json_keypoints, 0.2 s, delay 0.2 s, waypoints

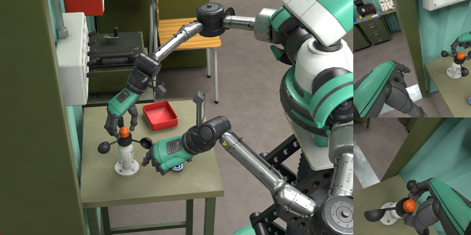R 585 -108 160, -1 -1 -100, 90 43 -1, 38, tips 15 20 124, 24 73 125, 7 73 126, -10 40 66, -21 39 59. L 483 151 257, -1 -42 -91, -100 0 1, 72, tips 15 12 123, 15 -106 124, 6 -44 74, -10 -40 67, -21 -39 60. Base. Camera 588 1137 1176, -10 -78 -62, -99 14 0
{"right": {"points": [586.8, -107.4, 279.7, 559.4, -120.5, 160.1, 611.4, -95.8, 159.4], "thumb": [15.1, 20.4, 124.1], "index": [23.6, 72.7, 125.4], "middle": [6.7, 73.3, 125.6], "ring": [-9.9, 40.2, 65.8], "little": [-21.2, 38.7, 59.4]}, "left": {"points": [484.6, 200.6, 365.8, 437.2, 150.7, 257.3, 529.2, 150.7, 256.0], "thumb": [15.1, 12.3, 123.0], "index": [15.4, -105.6, 123.7], "middle": [6.3, -43.8, 74.4], "ring": [-9.9, -39.8, 66.7], "little": [-21.0, -38.9, 59.6]}, "base": [0.0, 0.0, 0.000]}

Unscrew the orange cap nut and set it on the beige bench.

{"right": {"points": [587.1, -107.4, 281.1, 560.6, -95.1, 161.2, 612.0, -120.8, 161.0], "thumb": [15.0, 20.6, 124.1], "middle": [6.7, 73.2, 125.6], "ring": [-10.3, 39.6, 65.1], "little": [-20.9, 38.7, 59.4]}, "left": {"points": [484.3, 200.4, 365.5, 436.9, 150.6, 256.9, 528.8, 150.6, 255.7], "thumb": [15.0, 11.9, 123.1], "index": [15.4, -105.7, 124.0], "middle": [6.2, -43.7, 74.3], "ring": [-10.1, -39.8, 66.3], "little": [-20.7, -38.9, 59.6]}, "base": [-0.1, -0.1, -0.001]}
